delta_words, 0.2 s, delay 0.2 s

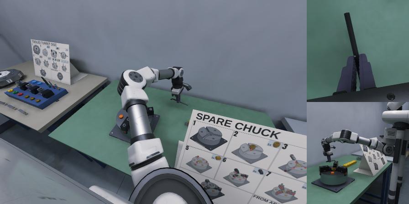R 188 527 559, 19 98 -12, -51 0 -86, 7. Base. Camera 612, 0 70 72, 100 0 0

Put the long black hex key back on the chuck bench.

R down 8 tipaway 0 close 7 B500500500
